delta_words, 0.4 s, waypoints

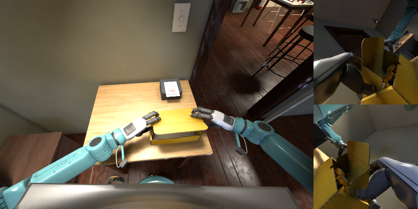R 180 472 257, -67 64 37, -61 -76 22, 53, tips 15 13 124, 22 81 125, 4 81 125. L -15 473 236, 60 64 49, -54 77 -34, 54, tips 15 -13 125, 21 -81 126, 4 -81 125. Base. Camera 1370, 0 81 58, 100 0 0

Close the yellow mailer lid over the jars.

R right 6 up 52 away 8 tipnear 3 ccw 3 tipright 10 open 32t500482501i499518501m500518500 L left 23 up 28 near 4 tipnear 3 cw 4 tipright 11 close 1t500500500i500502500m500500499
